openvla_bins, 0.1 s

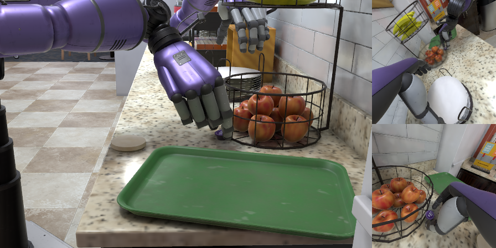R 86 6 1078, 34 84 42, 36 30 -88, 31, tips 26 42 218, 26 122 219, 11 77 130, -17 70 116, -38 68 104. L 166 -279 1497, 0 95 30, -29 -29 91, 168, tips 25 43 201, 37 -206 201, 7 -207 202, -22 -208 196, -49 -203 164. Camera 382, 1 -95 -32

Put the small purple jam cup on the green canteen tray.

130 131 130 128 128 128 42 128 132 129 128 125 128 128 128 128 128 128 128 128 128 128 128 128 128 128 128 128 255 128 128 128 128 128 128 128 128 128 128 128 128 128 128 128
